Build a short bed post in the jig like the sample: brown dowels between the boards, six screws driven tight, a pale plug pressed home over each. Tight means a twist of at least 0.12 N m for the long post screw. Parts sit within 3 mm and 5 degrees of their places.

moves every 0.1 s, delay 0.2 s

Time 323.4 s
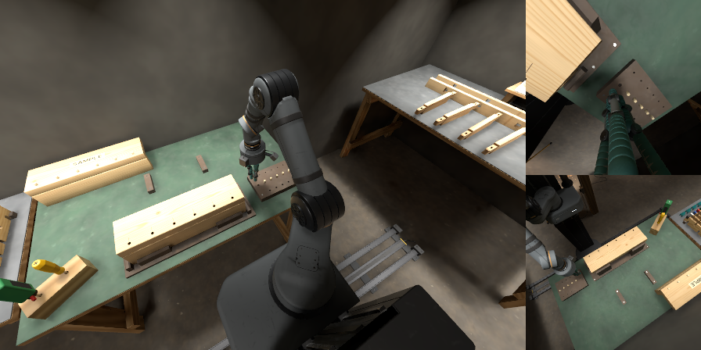C552 R483683391500600501453499588008e501564359

R473474462
R472480461
R472486462499499500500
R480499473
R489510485
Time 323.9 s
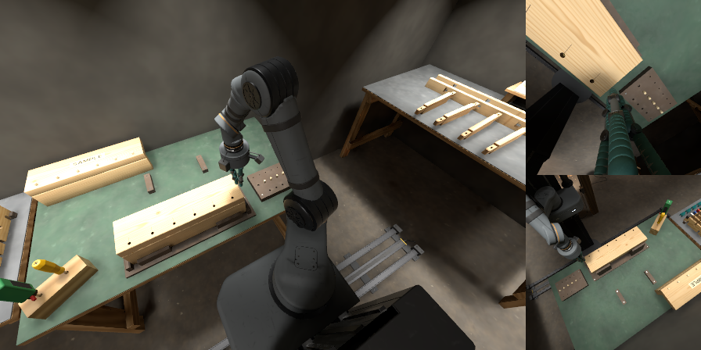C552 R468668371500600501452499588008e497551342

R496510494
hold
R500500500
hold
hold
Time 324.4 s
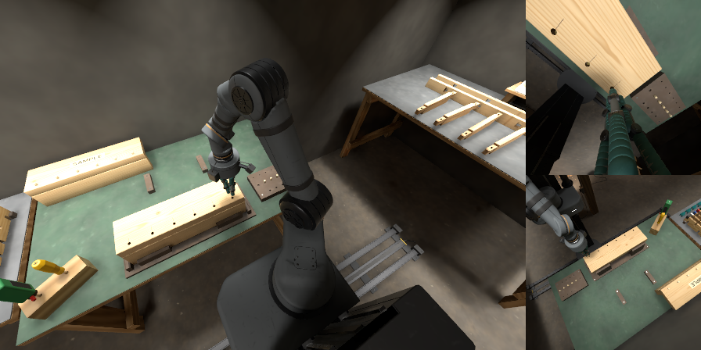C552 R462670363500600500451500587008e492551338

hold
R500510500
R499520499
R499519500
R500512501
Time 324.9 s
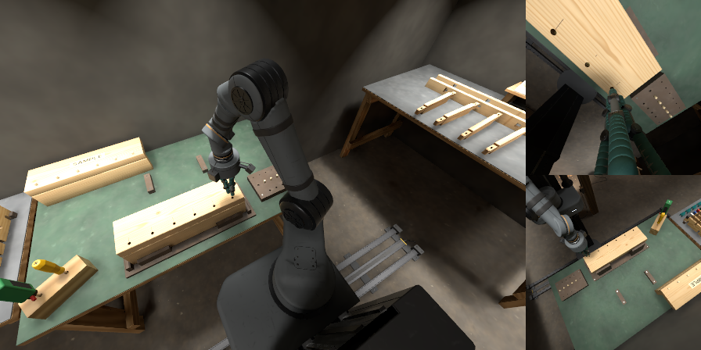C552 R462671363500600500451500587008e491552339

R501510500
R500512500
R500514501
R500515501
R500511501
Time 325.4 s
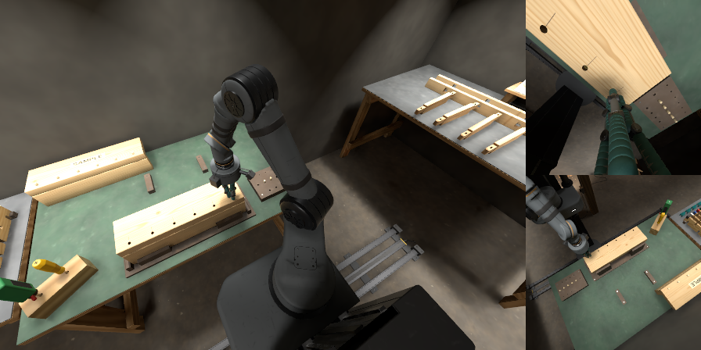C552 R462678363499600500451499587008e487555343

hold
R500510501
hold
R500509501
R500505501
R500501501500500499512
R500499501
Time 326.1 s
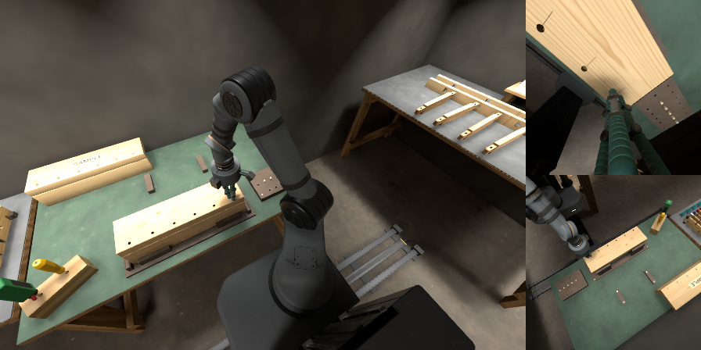C552 R462679364499600500452499587008e486556344

R500499501500500500500
R500500500
hold
hold
hold
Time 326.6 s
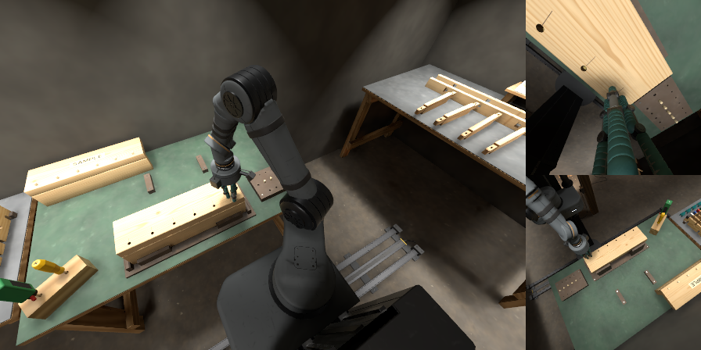C552 R462679363500600500452499587020e487556343

hold
R499491500
R501483502
R509483511
R518489521
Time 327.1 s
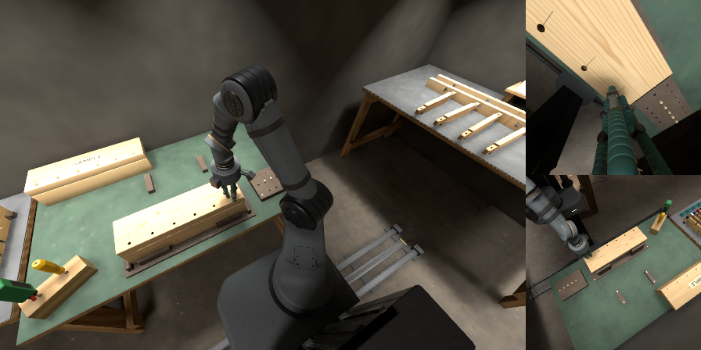C552 R462678363500600500452500587020e488555342

R526497530
R530504536
R532509537
R532512537500500500500
R531515536
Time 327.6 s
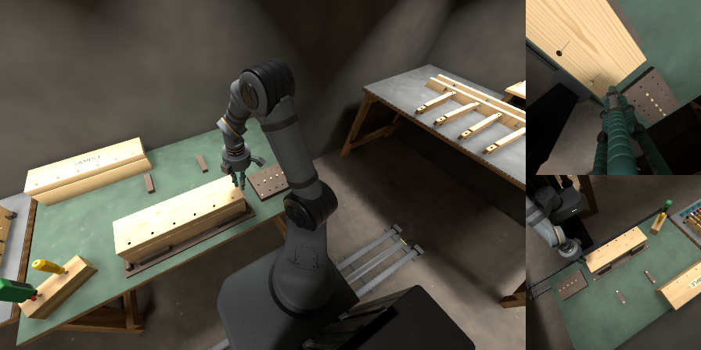C552 R472673375500600500451500587020e497554346

R530519536
R528523533
R526528530
R521534525
R515538519
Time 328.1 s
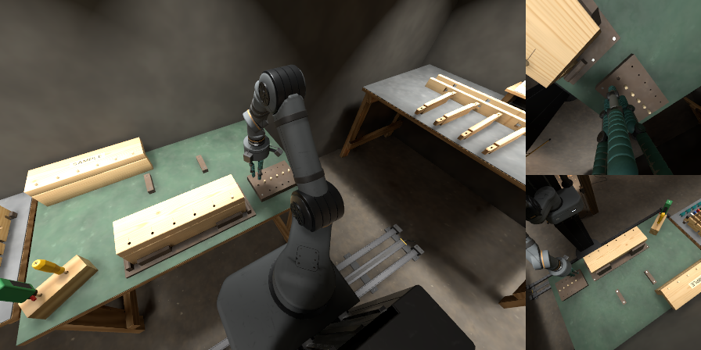C552 R489683395500600499451500587020e505564361

R508533511
R503524504
R500513500
hold
hold
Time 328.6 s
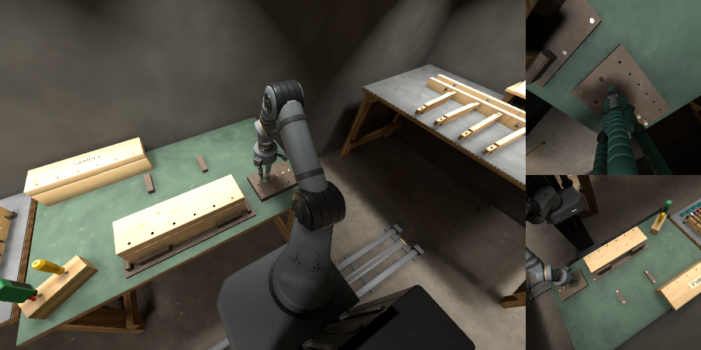C552 R497700404500600499451500587020e508577372

hold
R499502499
R498504499
R498507499
R499509500
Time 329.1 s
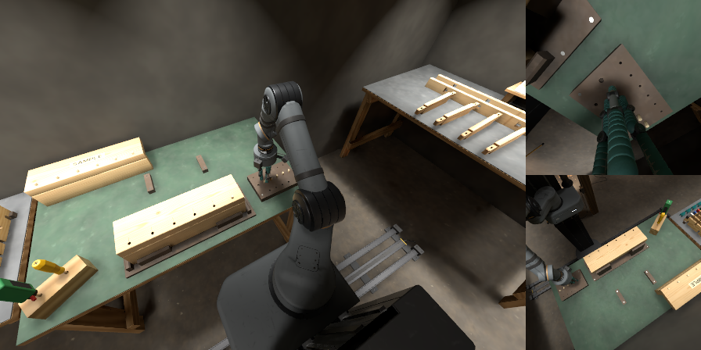C552 R496701404500600500451500587020e507578373

R500508500
R500504500
R500501500
hold
R500500500500500500480
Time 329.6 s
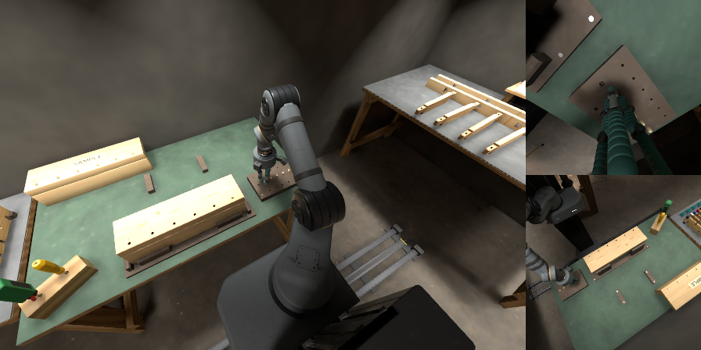C552 R496705403500600500452500587020e506581374

hold
hold
hold
hold
hold
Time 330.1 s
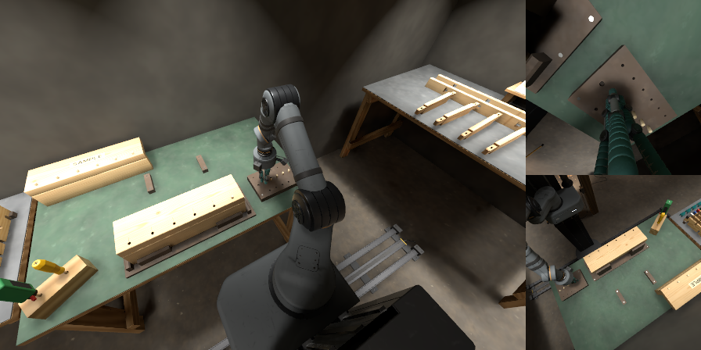C552 R496705403500600500452500587009e506581374

hold
hold
hold
hold
R500490500
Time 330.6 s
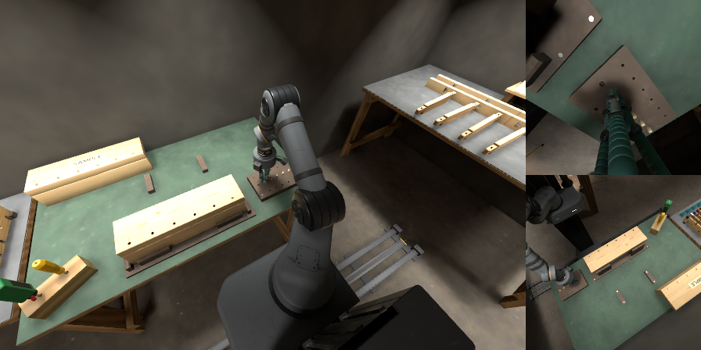C552 R496705403500600500452500587008e506581374

R500478500
R498469498
R494465494
R487463488
R481463481
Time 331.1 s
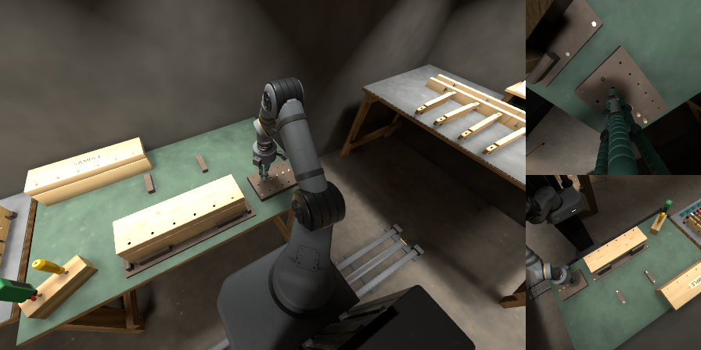C552 R495694403499600501452499588008e507574371

R475467476
R471471473
R469476471e488484474
R468480469
R468483467
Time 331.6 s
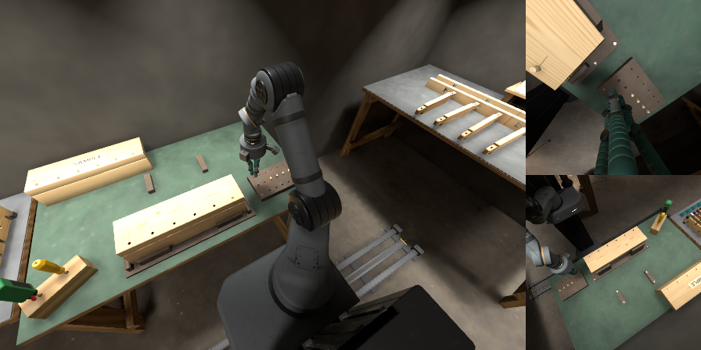C552 R483676391500600501452499587008e503560357

R466485467
R465488468
R465490468
R465493467
R466495466
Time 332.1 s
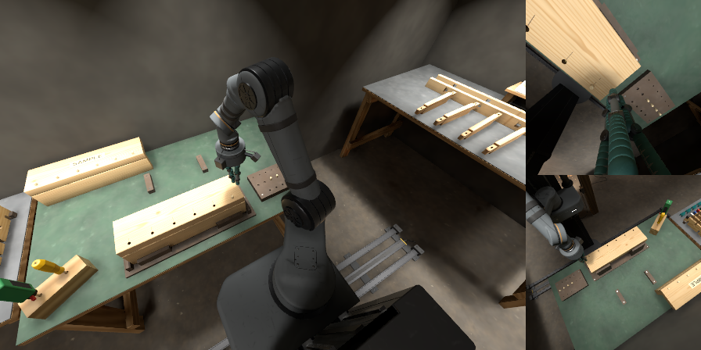C552 R465667373500600501452499587008e495553344

R466498467
R467501469
R477507478
R488511488
R496508496
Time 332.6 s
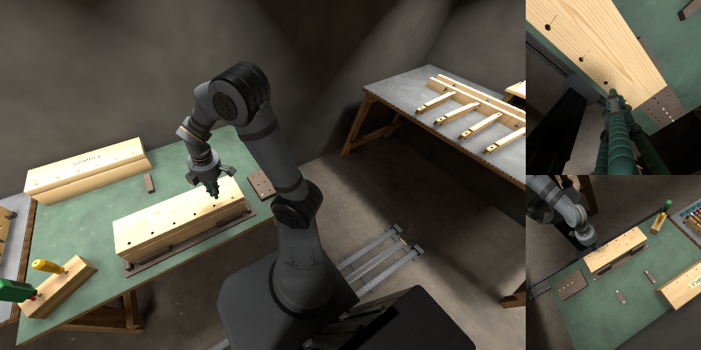C552 R446666355500600500451500587008e484551334

R499503499
R500500500500500500500
hold
hold
R500511500
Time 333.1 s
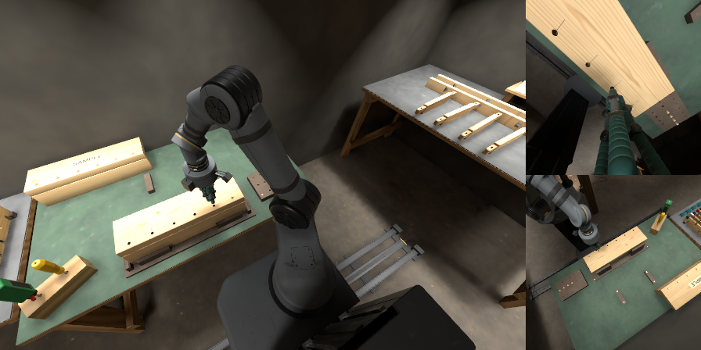C552 R444669353500600500451500587008e480552334

R501521499
R500520499
R500513500
R501510500
R501511500
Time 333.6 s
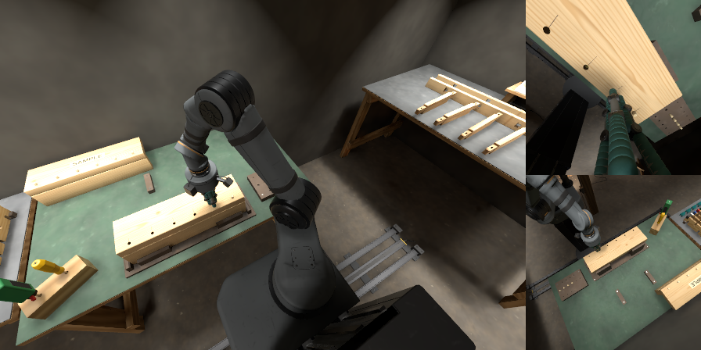C552 R445676353500600500451500587008e477555335

R500512501
R501514501
hold
hold
R500504501
